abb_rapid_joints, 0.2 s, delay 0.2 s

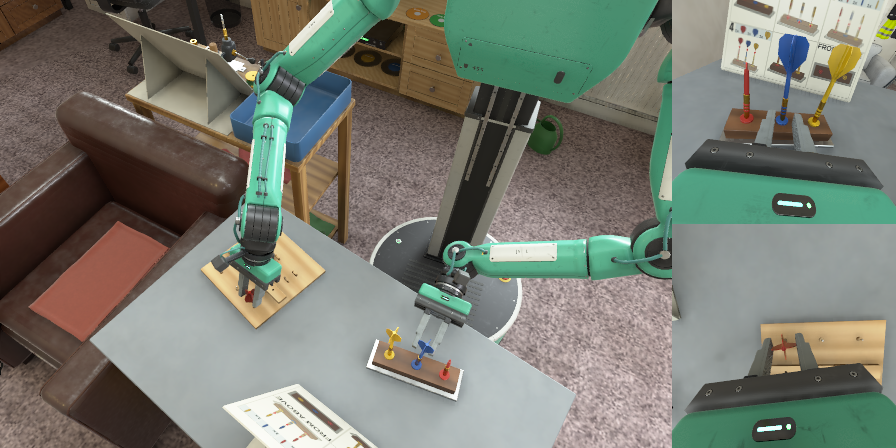R joints 18 41 -33 87 31 -67 41, 599 -399 62, 33 -9 -94, -26 -96 0, 33. L joints 40 16 -103 82 -41 -74 -66, 561 -3 63, 96 -9 -26, -10 -100 0, 26. Torso joints 843. Base. Camera 992 -23 1012, -55 -23 -80, -39 92 0
T_ROB_R: MoveAbsJ [18.3,41.4,-33.3,87.3,31.3,-67.4,41.1], vmax, fine, tool0;
T_ROB_R: g_MoveTo 33.1;
T_ROB_L: MoveAbsJ [39.6,15.5,-102.9,81.6,-41.0,-73.8,-66.3], vmax, fine, tool0;
T_ROB_L: g_MoveTo 25.6;
Set_torso [842.7];
Set_base [0.0,0.0,0.0];

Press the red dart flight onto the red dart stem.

T_ROB_R: MoveAbsJ [18.3,41.5,-33.2,87.7,31.4,-67.8,41.2], vmax, fine, tool0;
T_ROB_R: g_MoveTo 24.0;
Set_base [0.1,0.0,0.0];
